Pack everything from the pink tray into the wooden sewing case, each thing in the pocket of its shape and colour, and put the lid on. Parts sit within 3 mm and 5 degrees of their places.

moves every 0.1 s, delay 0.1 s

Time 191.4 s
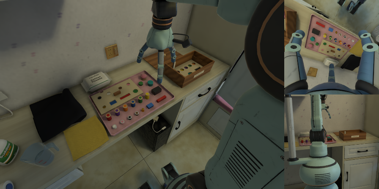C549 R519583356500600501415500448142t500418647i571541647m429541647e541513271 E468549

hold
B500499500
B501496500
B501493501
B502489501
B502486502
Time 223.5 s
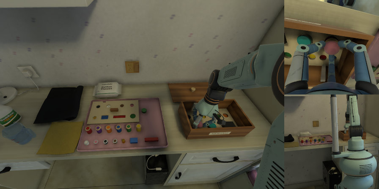C546 R575646338493599489404497529038t500473646i524514646m477513646e563528280 E497546

hold
hold
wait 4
R500501500
R500502499
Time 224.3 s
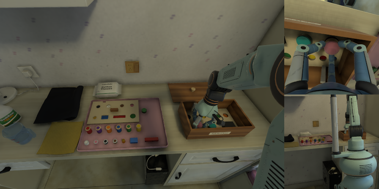C546 R575647338494599490405497530038t500473646i524514646m477513646e563528280 E497546

R500505499
R500507500
R500508500
R500506500
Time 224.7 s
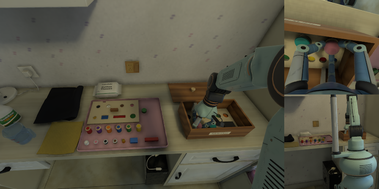C546 R575649338494599489405497530038t500473646i524514646m477513646e564529281 E497546

R500503500
R500501500
Ri489493496m511495496
hold
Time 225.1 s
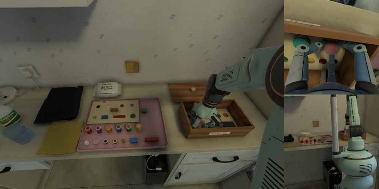C546 R575650338494599490405497530038t500473646i524514646m477513646e564529282 E497546

Rt500506498i492494497m508496497
Rt500502499i497498499m503498499
Rt500499500i501501500m499500500
Rt500497500i502502500m497501500
Rt500495500i504503500m495503500
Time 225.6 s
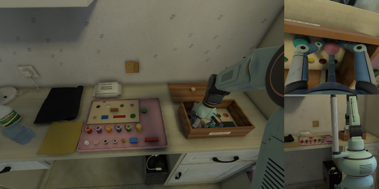C546 R575650338494599490405497530041t500472646i526514646m476514646e564529282 E497546

Rt500489500i509506500m490506500
Rt500491500i507504500m492505500
Rm495503500
hold
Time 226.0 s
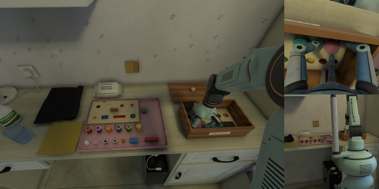C546 R575650338494599490405497530060t500462646i533519647m467519646e564529282 E497546

hold
R500498500
R500486500
R499472500
R497460500
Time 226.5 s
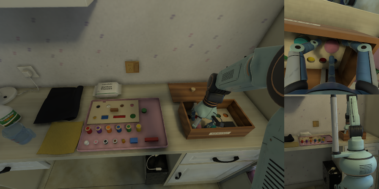C546 R575646338494599490405497530061t500461646i533519647m467519646e563527278 E497546

R491454500501501500500t500506500i495497500m504497500
R477460499503501500500t500512500i490494500m510494500
R463470498503501500500i490494500
R452483497503501500500t500501500i499499500m501500500
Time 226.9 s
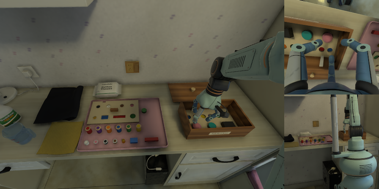C546 R567628338494600493405496531048t500469646i528516647m472516646e559520267 E497546

R447493498504501500500t500504499i494497498m505497499
R445499498505501500500t500503500i497498500m503498500
R445503498505502500500t500504499i495497499m504497499
R444506498506502500500t500506499i492496498m507496498
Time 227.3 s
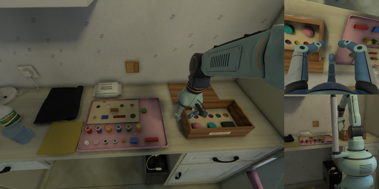C546 R544625337495600500405495532037t500474646i523513646m477513646e554518262 E497546

R445508498506501500500t500501501i499500501m501500501
R444508498506502501500t500502500i498499500m503499500
R445509498505502501500t500498501i503502502m498501502
R445510498505501501500
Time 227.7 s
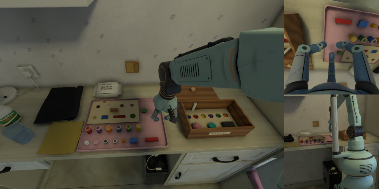C546 R520628336496600508406493534030t500476646i520511646m480512646e549519263 E497546

R444511498506501501500
R446511498506502501500
R446512498505502501500
R445514498504501501500
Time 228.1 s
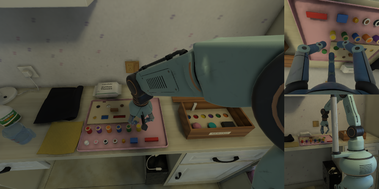C546 R495633335496599516407490536033t500475646i521513647m479512647e540523268 E497546

R449515498504501500500
R463518499
R479519499502500501500
R491514500
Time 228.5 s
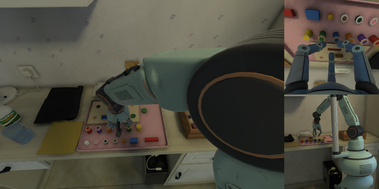C546 R477640334497598521408489537034t500475647i521513647m479512647e529528273 E497546

R497507500
hold
hold
hold
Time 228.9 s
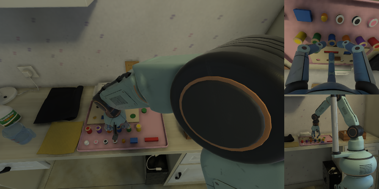C546 R475643334496598522408488537034t500475647i521513647m479512647e528529273 E497546

hold
hold
R500505500
R499511499
R499513499
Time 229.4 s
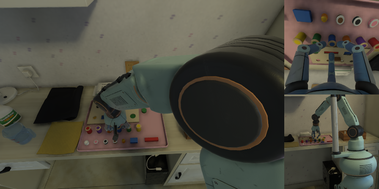C546 R475645334496598522408488537034t500475647i521513647m479512647e528529274 E497546

R499512500t500506500i494496500m506497500
R500508500t500512500i489493500m511494500
R500505500t500512500
Rt500502499i496497498m505497498
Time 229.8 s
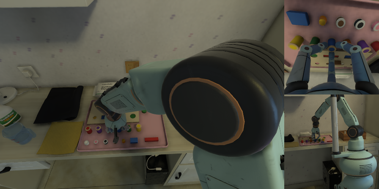C546 R474649334496598522408488536022t500482648i517510649m483509648e526531276 E497546

Rt500504496i491495494m509495494
Rt500507494i486492490m514493490
Rt500509495i487493492m512494492
R500498500m511495494
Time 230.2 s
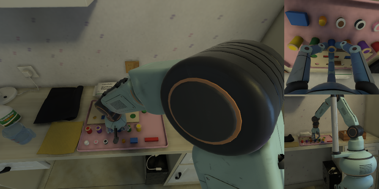C546 R474649334496598522408488536021t500481646i517509646m484508646e526531276 E497546

R501487500500499500500t500508497
R504475501500498500500
R515466503500497500500m511496495
R527464505500495500500
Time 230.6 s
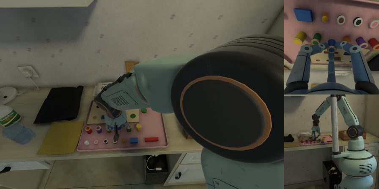C546 R477639335495597522407488534021t500482646i517509646m484508646e531527272 E497546

R538470508499493500500
R545477510499493500500
R549484510499492500500
R551488510500492499500
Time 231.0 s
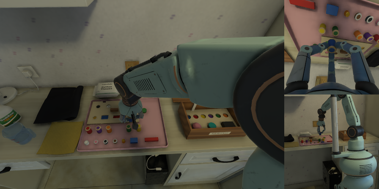C546 R496629339492598520404487523021t500482646i517509646m485508646e543521265 E497546

R551491510500492499500
R552492511500491500500
R551493511500491500500
R551494511500491499500
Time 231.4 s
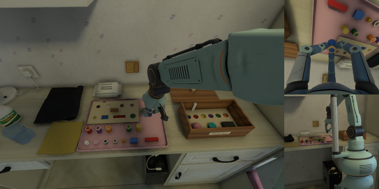C546 R519625343489598519401487511021t500482646i517509646m485508646e551518261 E497546

R551496511500491499500
R552496511500491499500
R552497511500492499500
R551498511500492500500
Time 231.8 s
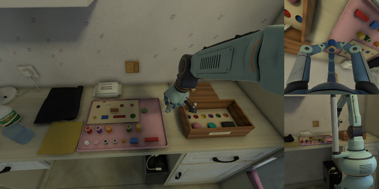C546 R542623348487598517401487498021t500482646i517509646m485508646e555518262 E497546

R551500511501493500500
R551502511501494499500
R544507509500495499500
R534513507500496499500
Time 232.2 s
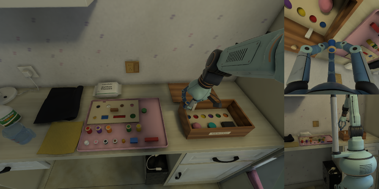C546 R563624352485598516402487488021t500482646i517509646m485508646e560521267 E497546

R519524504
R506533501501499499500
R500537500
R500534500500500500500i487493493m511497496
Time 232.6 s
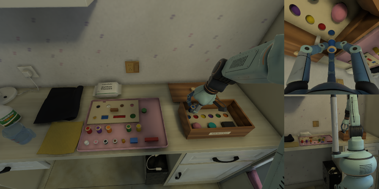C546 R569638353485598517402488485021t500482646i517509646m485508646e562524275 E497546

R500521500
R500509500
hold
hold
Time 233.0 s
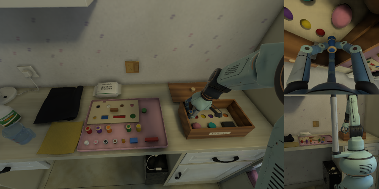C546 R569643354485598517402488486021t500482646i517509646m484509646e563526278 E497546

R500500500
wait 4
R501502499
R501505499
R501508500
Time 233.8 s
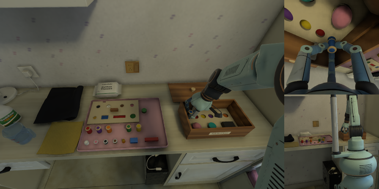C546 R569644353485598517402488486021t500482646i517509646m485509646e563527278 E497546

R500508500
R500508500
R500506500
R500503500
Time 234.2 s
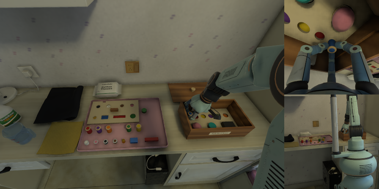C546 R569648353485598517402488486021t500482646i517509646m485509646e563528280 E497546

R500501500
Ri486494493m511495495
hold
Rt500506498i489495495m508497497
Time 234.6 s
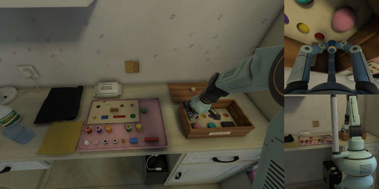C546 R569648353485598517402488486021t500482646i516510646m484509646e563528280 E497546

Rt500502499i497498498m503499499
Rt500499500i501500500m499501500
Rt500497500i503501500m498502500
Rt500495500i504502500m496503500
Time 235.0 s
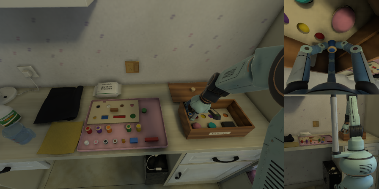C546 R569648353485598517402488486024t500480646i518510647m483510647e563528280 E497546

Rt500491500i507504500m493504500
Rt500494500i505503500
Rm496502500
R500498500t500499501
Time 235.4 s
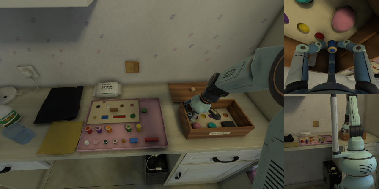C546 R569648353485598517402488486038t500473646i524513647m477514647e563528280 E497546

R500486500
R500473500
R500464500
R497461499
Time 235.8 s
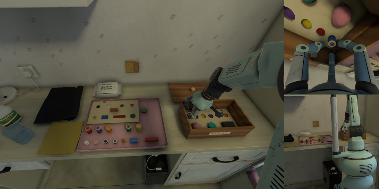C546 R569638353485597517402488486039t500472647i524514647m476514647e562524275 E497546

R486469497500501500500
R472482495500503500500t500501500i499500500
R459492493499505500500t500505498i495497498m505497498
R450497491499506499500t500502500i498499500m502499500
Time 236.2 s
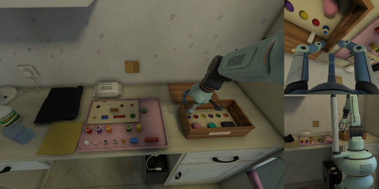C546 R558628351486598517401488490037t500474647i523513646m477513646e558520267 E497546

R445500489500507499500t500504499i496498499m504497499
R445502489500508500500t500499501i501501501m498501501
R445503490499508500500i500500501m499500501
R446504490500508500500
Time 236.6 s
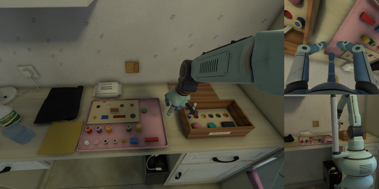C546 R533629347490598518401490502033t500475647i521512646m478512646e553519264 E497546

R445505490500509500500
R445505490500509500500
R446505490500509500500
R446506490500509500500
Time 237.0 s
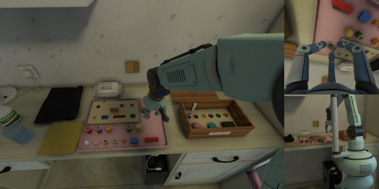C546 R509631342494598520402491515034t500475647i521512647m478512647e546520265 E497546

R445506490500509501500
R445506490501509501500
R446507490501508500500
R446508490500507500500
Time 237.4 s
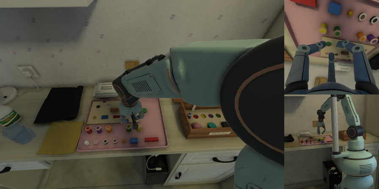C546 R485634338497598521404491527034t500475647i521512647m478512647e536525270 E497546

R446509490500507501500
R450511491501506501500
R465515494501504500500
R479517496500502501500
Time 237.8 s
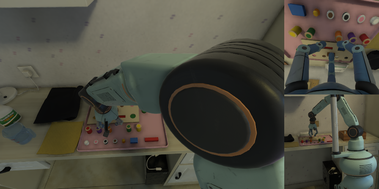C546 R465639334499598522407491536034t500475647i521512647m478512647e523531274 E497546

R490513498500501501500
R497507499
hold
hold
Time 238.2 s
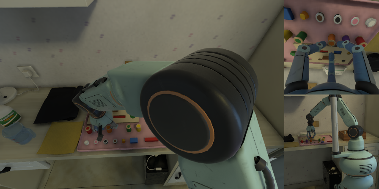C546 R462643333499598522408490537034t500475647i521512647m478512647e520533275 E497546

hold
hold
hold
R501506500
R501511500
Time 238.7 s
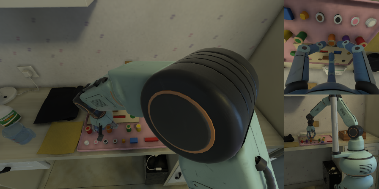C546 R462643333498598522408490537034t500475647i521512647m478512647e520533275 E497546

R500513500
R499512500t500507500i494497500m506497500
R500508500t500513500i489494500m511494500
R500504500t500510500i492495500m509495500
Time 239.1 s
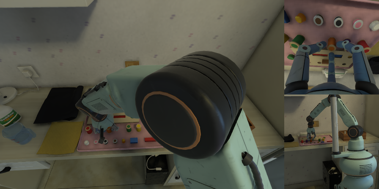C546 R462648333499598522408490537025t500480647i518510647m482510647e519535277 E497546

R500502500t500504498i494496497m506497497
Rt500506495i490494493m510494493
Rt500509494i486491491m514492491
Ri487492492m513493493
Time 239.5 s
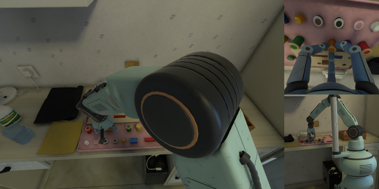C546 R462649333499598522408490537021t500482646i516509647m484509646e518535277 E497546

R500498500i487493493m512495494
R503489500500501500500
R508480501
R522476503500502500500
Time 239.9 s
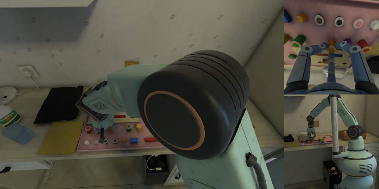C546 R464644333499598522408490537021t500482646i516509646m484509646e521533275 E497546

R537477505500504500500
R546481507499505500500
R550484507499505500500
R552487508500506500500
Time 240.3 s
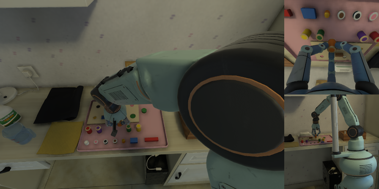C546 R482635336499598522411490543021t500482646i516509646m484509646e533526270 E497546

R552488507500506499500
R552489507499506499500
R552490507499507499500
R552491508500507499500
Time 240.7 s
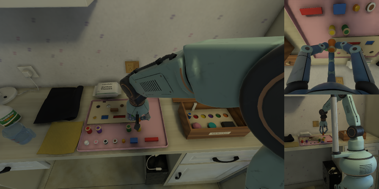C546 R505631339501598521415490552021t500482646i516509646m484509646e544521265 E497546

R552491508500507499500
R552491507499507499500
R552491507499507499500
R552492508500507499500i488492493
